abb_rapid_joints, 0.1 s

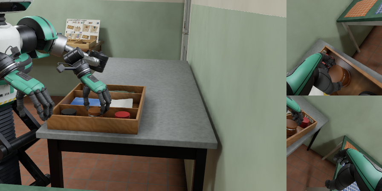R joints 102 82 -86 133 75 -64 36, 442 -220 989, 1 1 -100, 94 33 1, 63, tips 15 8 125, 21 86 126, 3 86 125, -12 86 122, -27 88 109. L joints 66 39 -65 125 35 -95 70, 462 66 910, 0 0 -100, -100 1 0, 52, tips 15 -15 124, 21 -82 125, 4 -83 125, -13 -75 122, -27 -78 109. Torso joints 226. Base. Camera 1070 -822 1325, -39 86 -32, 91 42 3
T_ROB_R: MoveAbsJ [102.4,82.2,-86.0,133.1,75.0,-63.8,35.9], vmax, fine, tool0;
T_ROB_R: g_MoveTo 63.0;
T_ROB_R: Set_thumb [15.0,7.7,124.6];
T_ROB_R: Set_index [21.4,85.6,125.6];
T_ROB_R: Set_middle [3.4,85.9,124.8];
T_ROB_R: Set_ring [-12.3,85.6,122.0];
T_ROB_R: Set_little [-27.3,87.5,109.4];
T_ROB_L: MoveAbsJ [65.6,39.5,-64.6,125.4,35.1,-95.4,70.0], vmax, fine, tool0;
T_ROB_L: g_MoveTo 52.1;
T_ROB_L: Set_thumb [15.0,-15.2,124.3];
T_ROB_L: Set_index [21.4,-81.9,125.4];
T_ROB_L: Set_middle [3.8,-82.7,125.2];
T_ROB_L: Set_ring [-12.9,-75.5,121.8];
T_ROB_L: Set_little [-27.1,-77.8,108.8];
Set_torso [225.8];
Set_base [0.0,0.0,0.0];

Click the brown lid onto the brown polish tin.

T_ROB_R: MoveAbsJ [102.5,82.2,-86.0,133.2,75.0,-63.9,35.9], vmax, fine, tool0;
T_ROB_R: g_MoveTo 63.1;
T_ROB_R: Set_thumb [15.5,7.1,124.6];
T_ROB_R: Set_index [21.4,85.8,125.6];
T_ROB_R: Set_middle [3.4,86.5,124.8];
T_ROB_R: Set_ring [-12.3,85.4,122.0];
T_ROB_R: Set_little [-27.2,87.5,109.4];
T_ROB_L: MoveAbsJ [65.2,39.6,-64.8,125.4,34.7,-95.0,70.1], vmax, fine, tool0;
T_ROB_L: g_MoveTo 37.0;
T_ROB_L: Set_thumb [17.3,-46.8,116.1];
T_ROB_L: Set_index [20.2,-61.1,121.4];
T_ROB_L: Set_middle [4.5,-70.9,122.3];
T_ROB_L: Set_ring [-12.8,-75.1,121.7];
T_ROB_L: Set_little [-27.2,-77.6,108.8];
Set_base [0.0,0.1,0.0];
